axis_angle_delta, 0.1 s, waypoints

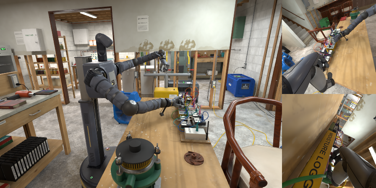R 703 -1 72, 97 -5 -25, 6 100 4, 0, tips 16 37 106, 19 56 108, 6 45 62, -10 43 56, -22 42 51. L 499 402 272, -21 -17 -96, -65 76 1, 8, tips 18 -30 106, 18 -64 108, 6 -43 74, -10 -40 66, -22 -39 59. Base. Camera 549 -1171 532, -16 94 -30, 99 16 -3

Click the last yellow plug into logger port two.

right rotation: -0.95 0.31 -0.05 0.8; thumb: 0.6 2.5 -1.8; index: 0.6 -2.5 -2.0; middle: 0.0 0.0 0.1; ring: 0.0 0.0 0.0; little: 0.1 -0.2 0.2
left position: 0.0 0.0 0.1; gripper: 0.9; thumb: 0.0 0.0 0.1; index: 0.0 0.0 0.0; middle: 0.0 0.0 0.0; ring: 0.0 0.0 -0.1; little: 0.0 0.0 0.0
base: 0.0 0.0 0.0
